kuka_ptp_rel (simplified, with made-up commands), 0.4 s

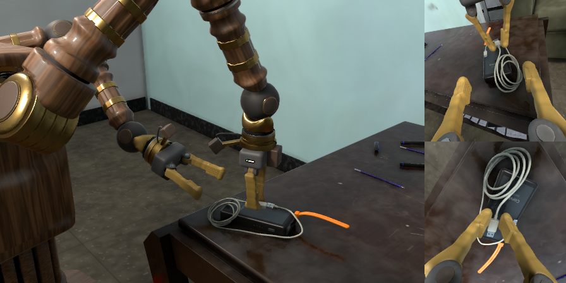R joints 144 20 -20 113 -4 -27 50, 376 -412 64, -1 3 -100, 96 28 0, 14. L joints 103 -18 47 90 142 -29 -26, 369 -292 71, 17 -92 -35, -98 -19 0, 88. Torso joints 20. Camera -302 -867 518, 71 59 -37, 63 -78 -3

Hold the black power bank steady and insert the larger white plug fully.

R: PTP_REL {A1 2.76, A2 6.26, A3 0.75, A4 -4.04, A5 -12.36, A6 -5.23, A7 -19.85}
R: GRIP(0.0)
